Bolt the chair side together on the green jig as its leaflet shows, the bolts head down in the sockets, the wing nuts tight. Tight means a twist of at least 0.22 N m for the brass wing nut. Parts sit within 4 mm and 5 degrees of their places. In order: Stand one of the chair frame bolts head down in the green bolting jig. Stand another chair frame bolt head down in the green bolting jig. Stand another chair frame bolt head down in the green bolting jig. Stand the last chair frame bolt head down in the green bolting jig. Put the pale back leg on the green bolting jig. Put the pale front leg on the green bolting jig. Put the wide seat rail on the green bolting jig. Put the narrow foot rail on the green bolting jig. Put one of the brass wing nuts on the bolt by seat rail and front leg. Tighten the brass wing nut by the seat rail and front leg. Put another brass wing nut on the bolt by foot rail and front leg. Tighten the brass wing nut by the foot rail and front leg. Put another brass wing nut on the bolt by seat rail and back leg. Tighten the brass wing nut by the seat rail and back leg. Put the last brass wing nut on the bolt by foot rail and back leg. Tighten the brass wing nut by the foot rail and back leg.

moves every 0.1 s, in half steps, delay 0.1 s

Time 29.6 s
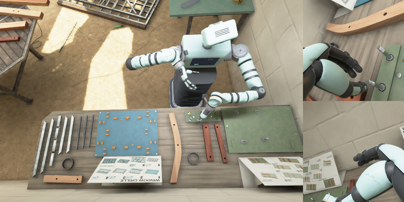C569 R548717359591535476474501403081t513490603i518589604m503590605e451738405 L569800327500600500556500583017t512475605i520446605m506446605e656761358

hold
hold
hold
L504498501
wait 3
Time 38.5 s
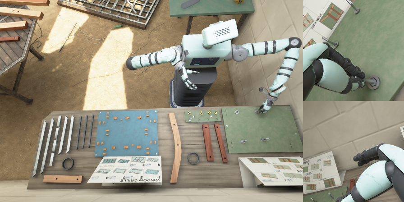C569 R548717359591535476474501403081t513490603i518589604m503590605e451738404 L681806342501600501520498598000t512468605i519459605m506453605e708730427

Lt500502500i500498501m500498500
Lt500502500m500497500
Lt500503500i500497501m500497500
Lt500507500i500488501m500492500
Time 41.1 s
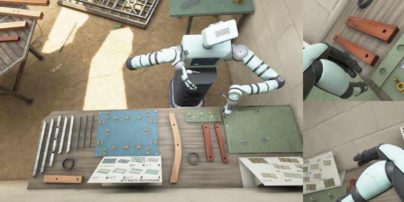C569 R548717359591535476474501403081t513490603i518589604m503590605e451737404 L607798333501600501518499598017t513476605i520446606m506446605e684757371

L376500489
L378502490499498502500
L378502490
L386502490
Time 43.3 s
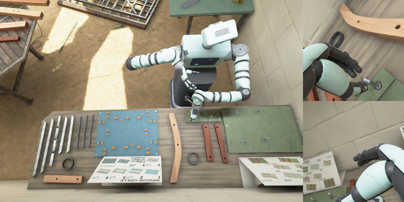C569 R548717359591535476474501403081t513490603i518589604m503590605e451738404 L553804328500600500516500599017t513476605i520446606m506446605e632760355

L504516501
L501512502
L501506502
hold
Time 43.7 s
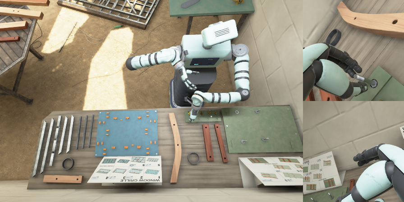C569 R548717359591535476474501403081t513490603i518589604m503590605e451738404 L553808327500600500516500599017t513476605i520446606m506446605e632762356

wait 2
Lt500494500i500506500m500505500
hold
Lt500494500i500506500m500505500
Lt500494500i500506500m500505500
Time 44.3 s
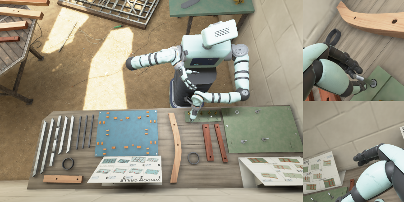C569 R548717359591535476474501403081t513490603i518589604m503590605e451738404 L553808327500600500516500599010t513472605i520450606m506449605e632763356

Lt500494500i500506500m500505500
Lt500494500i500506500m500505500
Lt500498499i500503499
Lt501497498i499503498m500501499
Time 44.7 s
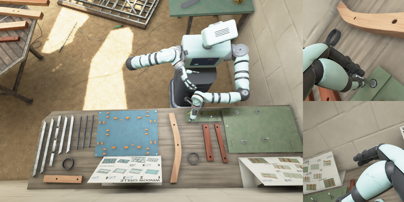C569 R548717359591535476474501403081t513490603i518589604m503590605e451738404 L553808327500600500516500599001t512467605i520455607m506454606e632763356

Lt501496498i500501499
hold
hold
L501488502
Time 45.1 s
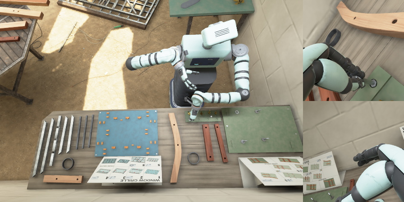C569 R548717359591535476474501403081t513490603i518589604m503590605e451738404 L553808327500600500516500599000t512469605i520458605m506454605e632763356

L503476503
L512456503
L526440503
L562450510
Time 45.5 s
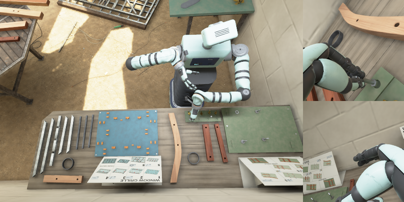C569 R548717359591535476474501403081t513490603i518589604m503590605e451738404 L553803328500600500516500599000t512468605i520458605m506454605e632760355

L596466513
L614478516502502501500e609498511
L618484516
L618488516
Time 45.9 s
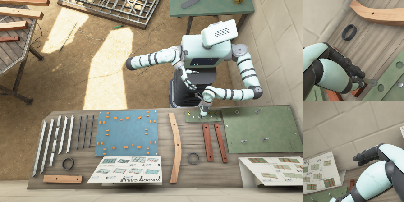C569 R548717359591534476474501403081t513490603i518589604m503590605e451738404 L571795330499600499516501599000t512468605i520458605m506454605e651755356

L616490517
L616494517
L616496517
L618496516
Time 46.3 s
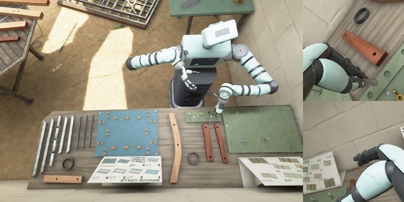C569 R548717359591534476474501403081t513490603i518589604m503590605e451738405 L597793334499600499517501599000t512468605i520459605m506453605e676754366

L618496516
L618500518
L614502516
L602502515501502498500
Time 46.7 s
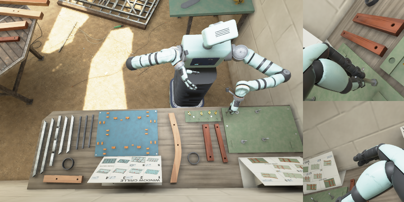C569 R548717359591535476474501403081t513490603i518589604m503590605e451738405 L622793337499600500517500599000t512468605i520459605m506453605e698751386

L584502512
L560502507
L538502505
L520498504
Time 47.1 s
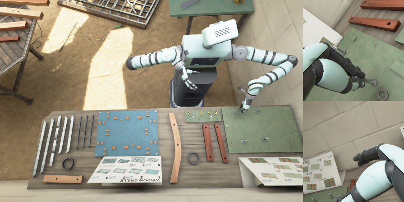C569 R548717359591535476474501403081t513490603i518589604m503590605e451738404 L641794340500600500518500598000t512468605i520459605m506453605e707745405

hold
hold
hold
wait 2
L497500503
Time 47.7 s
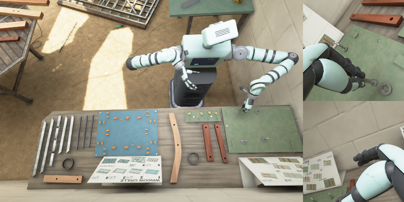C569 R548717359591535476474501403081t513490603i518589604m503590605e451738404 L644794340500600500518500598000t512468605i520459605m506453605e708743408

hold
hold
hold
L501506502500486500500
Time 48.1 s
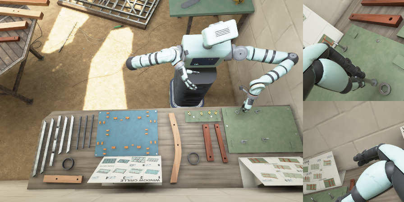C569 R548717359591535476474501403081t513490603i518589604m503590605e451738404 L643795340500600500518500598000t512468605i520459605m506453605e708743407

L501514504501474498500
L499518504501472498500
L499518504501472498500
L500518506501474498500
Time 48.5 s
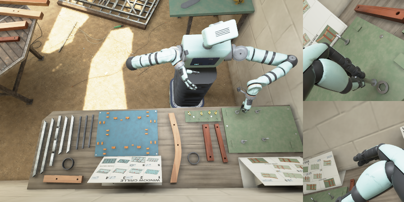C569 R548717359591535476474501403081t513490603i518589604m503590605e451738404 L644798341501600501503499600000t512468605i520459605m506453605e707746404

L501518504499480498500
L499516502499488498500
L499514504500496500500
hold
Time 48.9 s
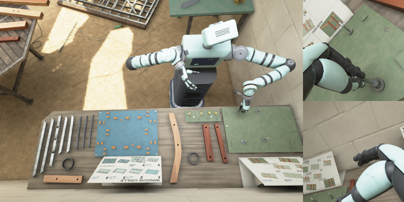C569 R548717359591535476474501403081t513490603i518589604m503590605e451738404 L644802341502600501487500599000t512468605i520459605m506453605e706750400

hold
hold
L501498502500496500500
L501498502500494500500
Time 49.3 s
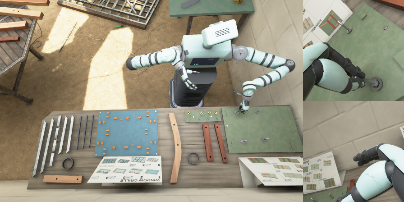C569 R548717359591535476474501403081t513490603i518589604m503590605e451738404 L643804341501600501487499599000t512468605i520459605m506453605e706750400

L499500502500496500500
hold
L499502502
L499504502
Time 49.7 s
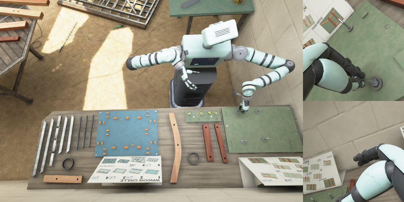C569 R548717359591535476474501403081t513490603i518589604m503590605e451738404 L644804341502600501484499599000t512468605i520459605m506453605e706751399

L499506502
L501504502
L501502502
hold
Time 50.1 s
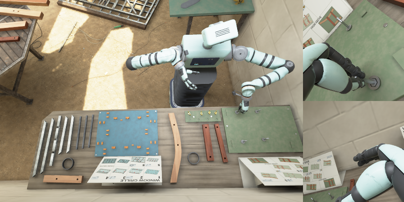C569 R548717359591535476474501403081t513490603i518589604m503590605e451738404 L644806341501600501484499599000t512468605i520459605m506453605e706752399

L499498502
hold
Lt501497499
Lt500499500i500499500m500501500
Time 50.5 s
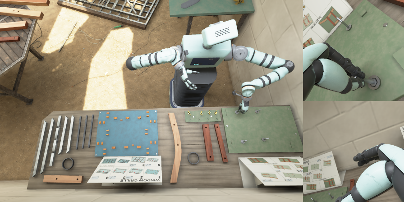C569 R548717359591535476474501403081t513490603i518589604m503590605e451738404 L644806341501600501484499599000t512468605i520459605m506453605e706752399

Lt500501500m500499500
Lt500501500i500498501m500498500
Lt500502500i500497501m500497500
Lt500502500i501494502m500497500
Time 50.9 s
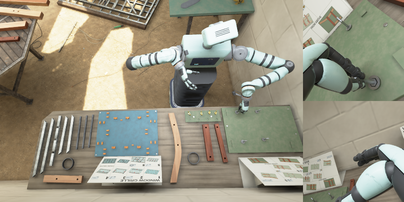C569 R548717359591535476474501403081t513490603i518589604m503590605e451738404 L644806341501600501484499599001t512469605i519460605m506452606e706752399

Lt500505500i501491501m500494500
Lt501510500i500485501m500490500
Lt501514500i500482500m500486500
Lt501517500i500480499m500484500
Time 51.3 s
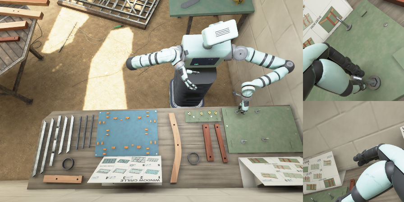C569 R548717359591535476474501403081t513490603i518589604m503590605e451738404 L644806341501600501484499599012t512474605i520452607m506446605e706752399

Lt500518500i500483499m500482500
Li500485499m499488500
hold
Lt500503499
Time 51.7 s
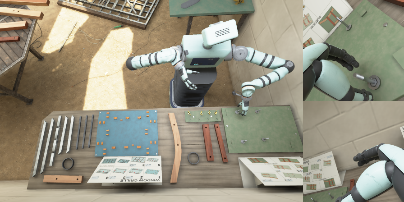C569 R548717359591535476474501403081t513490603i518589604m503590605e451738404 L644806341501600501484499599052t512493605i520431606m506427606e706752399

hold
L499496502
L499492502
L494474498500502500500
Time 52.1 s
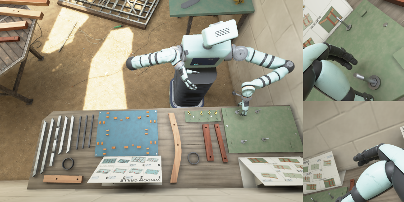C569 R548717359591535476474501403081t513490603i518589604m503590605e451738404 L644806341501600501484499599058t512496604i520426606m505425606e706752399

L481458493499508498500
L450464477496526491500
L422480461496544484500
L410490453494552484500
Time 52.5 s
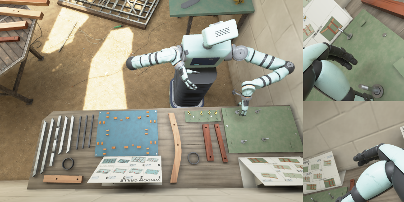C569 R548717359591535476474501403081t513490603i518589604m503590605e451738404 L638800339505600500494501600058t512496604i520426606m505425606e703752394

L406492452492554483500
L405494454490554483500
L406496456490554485500m500501500
L407498456489554486500
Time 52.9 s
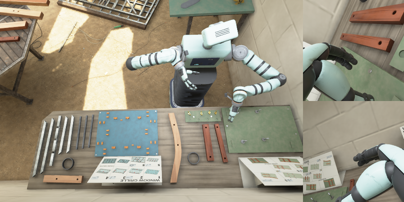C569 R548718359591535476474501403081t513490603i518589604m503590605e451738404 L618798327517598491534503594058t512496604i520426606m505425606e690759377

L407500454489556488500
L409502455487556488500
L409502455484554489500
L410504453484554491500
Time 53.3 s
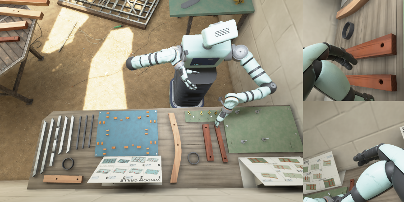C569 R548717359591535476474501403081t513490603i518589604m503590605e451738404 L598799316521595476570503572058t512496604i520426606m505426606e675765366

L411504453484554491500
L413506456484554491500
L411510455481554493500
L411512453481554494500
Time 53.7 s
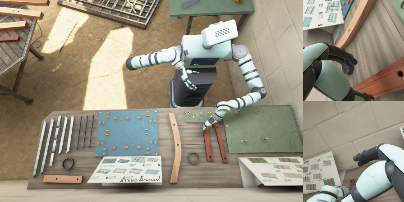C569 R548717359591535476474501403081t513490603i518589604m503590605e451737405 L578800304515590459593502538058t512496604i520426606m505426606e659767360

L419510456483550495500
L451504473488532499500
hold
L504498501
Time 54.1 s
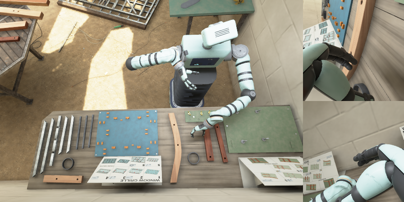C569 R548718359591535476474501403081t513490603i518589604m503590605e451737405 L561802294503584446600499504058t512496604i520426606m505426606e644769357

hold
B500499500
B503492501
B508479502
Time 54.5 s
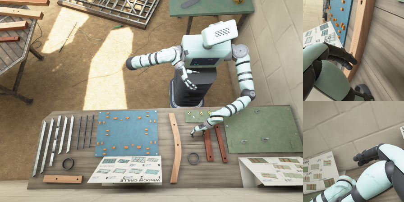C569 R548717359591535476474501403081t513490603i518589604m503590605e451738405 L561803294502584446600500504058t512496604i520426606m505426606e644769357

B513466503
B517456504
B519450504
B519449504
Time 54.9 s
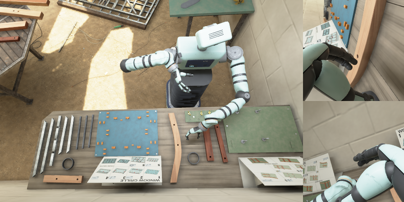C569 R536717354591535477475501403081t513490603i518589604m503590605e437738398 L549803289502584446600501505058t512496604i520426606m505426606e631769352

B518454504
B514462503
B509474502
B505488501
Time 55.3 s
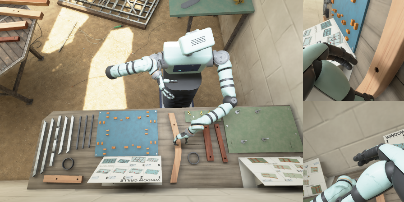C569 R514718345591534478476501403081t513490603i518589604m503590605e418737389 L529803281503584446600500506058t512496604i520426606m505426606e612769345

hold
hold
hold
hold
